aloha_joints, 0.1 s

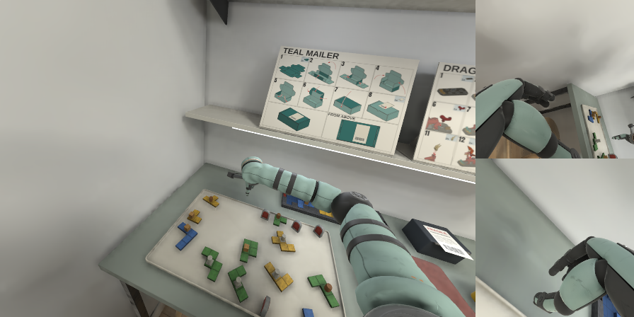R joints 60 71 -45 92 75 -103 119, 600 -429 63, 2 0 -100, 60 -80 2, 17, tips 13 19 104, 13 60 106, 6 36 62. L joints -58 9 37 137 155 -80 46, 164 295 115, 35 -92 15, -85 -24 47, 81, tips 13 10 103, 18 -89 104, 3 -90 105. Torso joints 164. Base. Head -33 18. Camera 195 -51 524, 71 -51 -49, -52 -84 12
[-1.009, 0.151, 0.649, 2.397, 2.697, -1.397, 0.802, 1.00, 0.013, 0.010, 0.103, 0.018, -0.089, 0.104, 0.003, -0.090, 0.105, 1.042, 1.247, -0.791, 1.607, 1.311, -1.791, 2.068, 0.21, 0.013, 0.019, 0.104, 0.013, 0.060, 0.106, 0.006, 0.036, 0.062, 0.164, 0.000, 0.000, 0.000, -0.567, 0.318]

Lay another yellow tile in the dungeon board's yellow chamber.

[-1.009, 0.151, 0.649, 2.396, 2.699, -1.398, 0.801, 1.00, 0.013, 0.010, 0.103, 0.018, -0.089, 0.104, 0.003, -0.090, 0.105, 1.167, 1.067, -0.849, 1.528, 1.369, -2.019, 2.292, 0.21, 0.013, 0.019, 0.104, 0.013, 0.059, 0.106, 0.006, 0.037, 0.062, 0.164, 0.000, 0.000, 0.000, -0.567, 0.318]
